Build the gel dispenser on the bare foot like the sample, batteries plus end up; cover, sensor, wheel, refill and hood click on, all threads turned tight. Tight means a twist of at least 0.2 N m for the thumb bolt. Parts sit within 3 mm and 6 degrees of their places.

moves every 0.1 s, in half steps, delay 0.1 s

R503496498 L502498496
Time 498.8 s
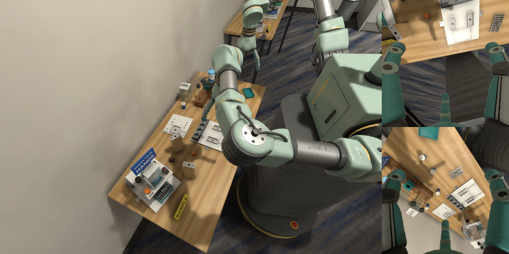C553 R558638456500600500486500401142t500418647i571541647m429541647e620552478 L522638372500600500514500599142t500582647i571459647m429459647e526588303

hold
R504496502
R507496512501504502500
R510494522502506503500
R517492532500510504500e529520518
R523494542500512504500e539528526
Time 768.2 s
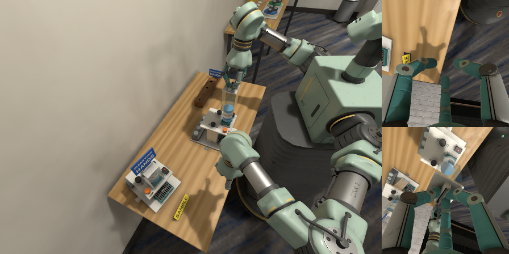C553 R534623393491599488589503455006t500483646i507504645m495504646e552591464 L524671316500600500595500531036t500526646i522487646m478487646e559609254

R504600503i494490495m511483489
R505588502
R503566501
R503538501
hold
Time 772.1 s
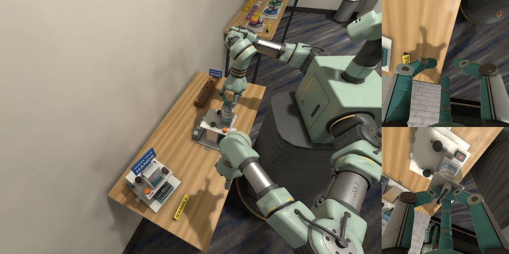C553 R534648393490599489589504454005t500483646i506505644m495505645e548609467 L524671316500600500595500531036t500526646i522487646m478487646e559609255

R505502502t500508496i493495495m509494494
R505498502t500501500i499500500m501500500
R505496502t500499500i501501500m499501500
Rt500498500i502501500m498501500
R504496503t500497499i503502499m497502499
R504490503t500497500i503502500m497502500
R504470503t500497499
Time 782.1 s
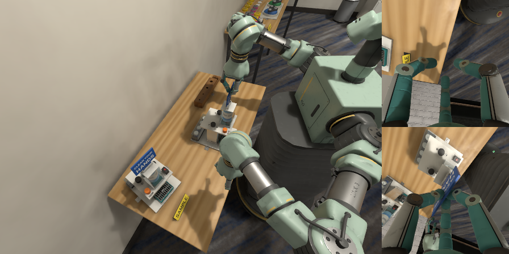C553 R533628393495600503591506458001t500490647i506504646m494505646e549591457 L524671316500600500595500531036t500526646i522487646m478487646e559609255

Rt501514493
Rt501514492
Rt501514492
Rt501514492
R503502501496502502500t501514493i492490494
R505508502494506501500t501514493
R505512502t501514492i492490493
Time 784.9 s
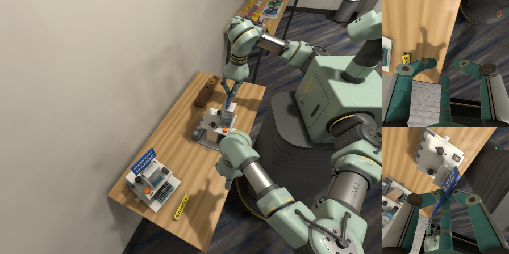C553 R534631393494600500590505456001t500490647i506504646m494505646e548596458 L524671316500600500595500531036t500526646i522487646m478487646e559609255

R502512504t501514492
Rt501508496i496494497m504495497
Rt500501500i500499500m500499500
Rt500499500i501501500m499501500
Rt500498500i502501500m498501500
Rt500497499i503502499m496502499
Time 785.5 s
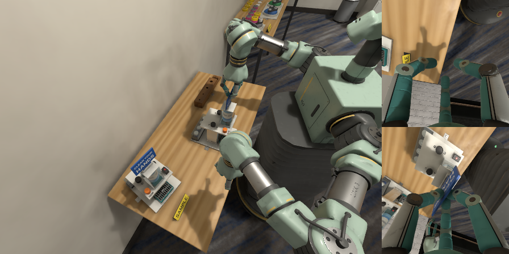C553 R534633393495600498590503456004t500488647i507505647m493506646e548598459 L524671316500600500595500531036t500526646i522487646m478487646e559609255

Rt500495499i506503500m494502500
Ri506503500
Rt500498500i505502501m496501501
Ri502500500
Rt500501500
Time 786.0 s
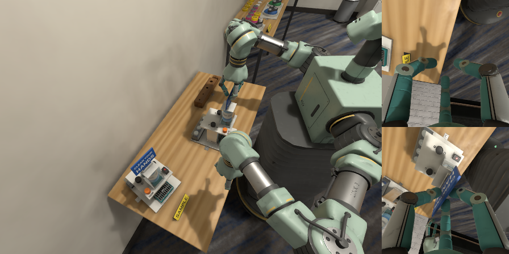C553 R534634393495600498590503456016t500483646i513508646m487508646e548598459 L524671316500600500595500531036t500526646i522487646m478487646e559609255

hold
R504498500
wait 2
R504496503
hold
R504492503
R504488503
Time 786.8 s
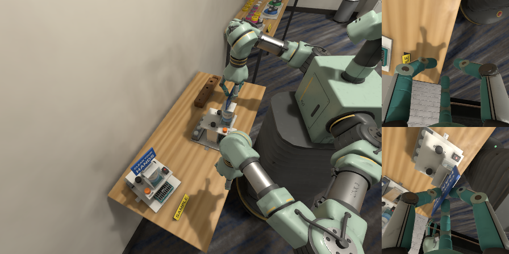C553 R534634393495600498590503456015t500484646i513508646m487508646e548598459 L524671316500600500595500531036t500526646i522487646m478487646e559609254

R504478503
R503468501
R503456501
R503444501
R507430514t500492500i507504500m493504500
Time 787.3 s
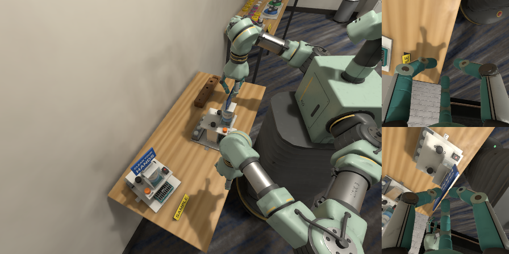C553 R534629393496600498590503456015t500484646i513508646m487508646e549595459 L524671316500600500595500531036t500526646i522487646m478487646e559609254

R515412537t500484500i514508500m485508500
R529410573501500497500t500477500i521512500m479512500
R543428613t500474500i524514500m476514500
R557452644502500495500t500477500i521512500m479512500
R563468661i514508500
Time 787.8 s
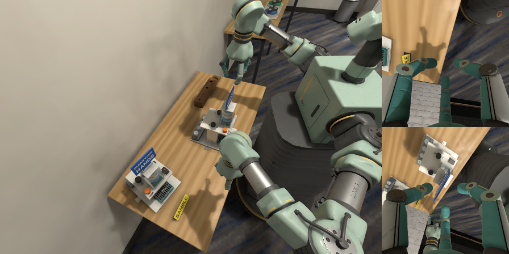C553 R537614402496600499590503456059t500462647i532518647m468518647e557583465 L524671315500600500595500531036t500526646i522487646m478487646e559609255

R563482661502500495500t500493500
R557504646502500495500
R546526616
R531544572
R516546535
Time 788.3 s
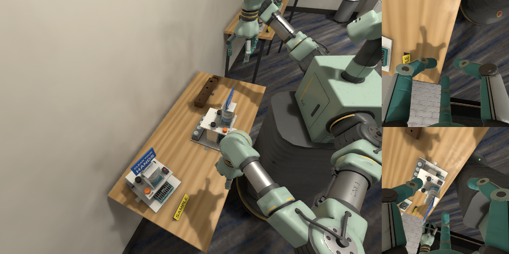C553 R549612433499600499590500456089t500447647i545526647m455526647e576583490 L524671316500600500595500531036t500526646i522487646m478487646e559609254

R507532510
R503516501502500499500
hold
hold
hold
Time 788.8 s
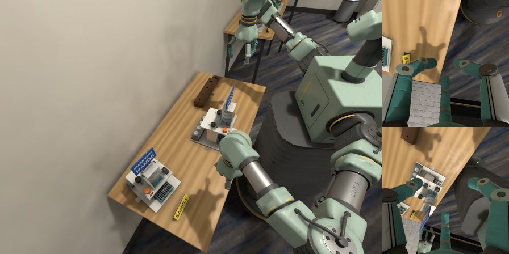C553 R550618437500600500590500456089t500447647i545526647m454526647e578588495 L524671316500600500595500531036t500526646i522487646m478487646e559609255

hold
hold
hold
R501498497
hold
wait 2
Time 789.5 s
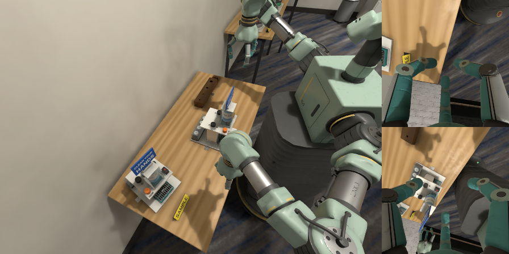C553 R550618437500600500590500456089t500447647i545526647m454526647e578588494 L524671316500600500595500531036t500526646i522487646m478487646e559609255

hold
hold
hold
hold
hold
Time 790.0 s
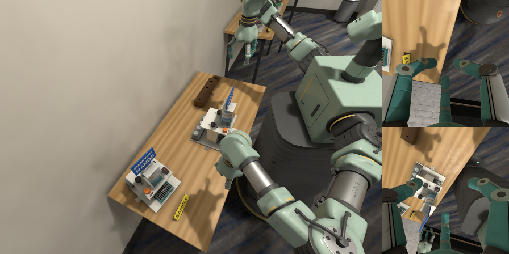C553 R550618437500600500590500456089t500447647i545526647m454526647e578588494 L524671316500600500595500531036t500526646i522487646m478487646e559609255

hold
hold
hold
hold
hold
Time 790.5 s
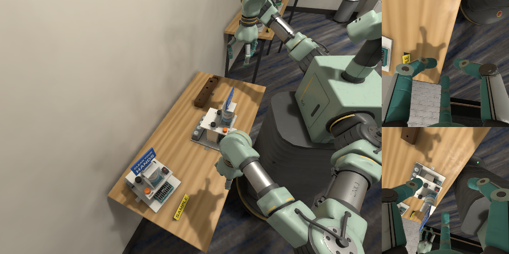C553 R550618437500600500590500456089t500447647i545526647m454526647e578588494 L524671316500600500595500531036t500526646i522487646m478487646e559609255

done
